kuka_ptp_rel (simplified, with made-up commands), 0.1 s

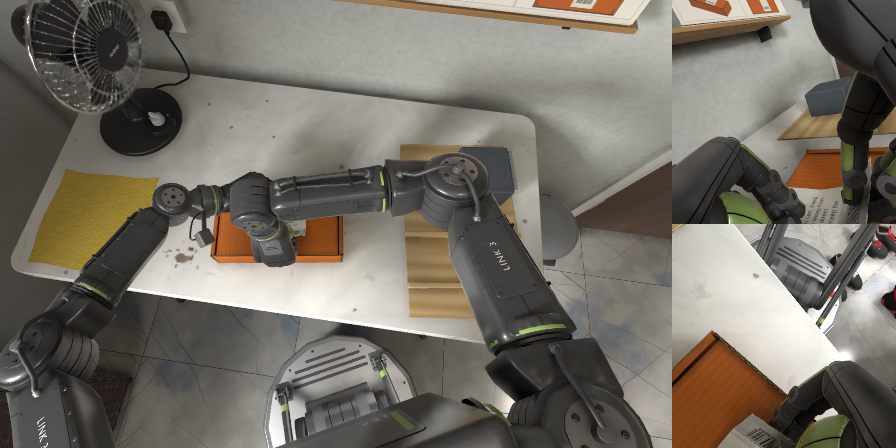R joints 76 10 -90 89 79 -91 -89, 441 -3 96, 54 -17 -82, -81 14 -56, 0, tips 15 41 125, 23 54 125, 6 52 125, -10 42 57, -22 41 52. L joints 62 28 -81 68 136 -45 -62, 508 -5 80, -20 -50 -84, -35 84 -41, 0, tips 16 -42 123, 24 -50 126, 6 -48 124, -10 -41 61, -22 -40 55. Torso joints 393. Base. Camera 183 -19 809, 33 -12 -94, -30 -95 1

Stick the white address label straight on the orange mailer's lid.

R: PTP_REL {A1 -0.01, A2 0.00, A3 0.01, A4 -0.12, A5 0.02, A6 0.02, A7 -0.11}
L: PTP_REL {A1 -0.58, A2 -0.74, A3 -0.05, A4 -0.21, A5 -0.41, A6 0.68, A7 -0.04}
